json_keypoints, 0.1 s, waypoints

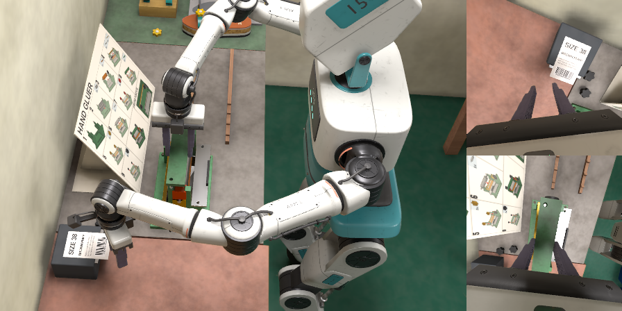R 481 28 195, 0 0 -100, -100 3 0, 47. L 618 301 115, 0 -1 -100, 46 -89 0, 43. Base. Camera 407 1136 1616, -4 -61 -79, -100 -1 5
{"right": {"points": [481.3, 28.4, 314.5, 514.7, 26.9, 194.5, 447.4, 29.0, 194.6]}, "left": {"points": [618.9, 301.6, 235.5, 632.9, 272.8, 115.6, 604.0, 329.1, 115.4]}, "base": [0.0, 0.0, 0.000]}

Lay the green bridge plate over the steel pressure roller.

{"right": {"points": [482.2, 26.4, 315.1, 510.4, 25.6, 195.0, 453.0, 26.9, 195.2]}, "left": {"points": [618.2, 300.7, 235.8, 632.0, 272.7, 115.7, 603.4, 329.1, 115.9]}}
